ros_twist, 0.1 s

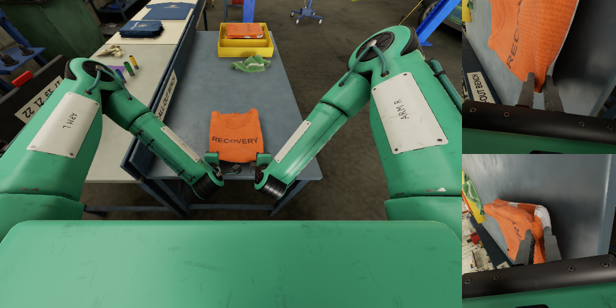R 473 -116 842, 80 0 -59, -59 0 -80, 15. L 477 69 844, 81 1 -58, -58 1 -81, 14. Base. Head 0 56. Camera 127 0 1394, 56 0 -83, 0 -100 0

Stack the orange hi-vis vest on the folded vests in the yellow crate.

right_twist: {linear: {x: 0.019, y: -0.003, z: 0.109}, angular: {x: 0.00, y: 0.33, z: -0.03}}
right_gripper: {position: 0.007}
left_twist: {linear: {x: 0.016, y: 0.001, z: 0.100}, angular: {x: 0.06, y: 0.28, z: -0.01}}
left_gripper: {position: 0.007}
cmd_vel: {linear: {x: 0.000, y: 0.000}, angular: {z: 0.00}}
head: {pan: 0.00, tilt: 0.00}
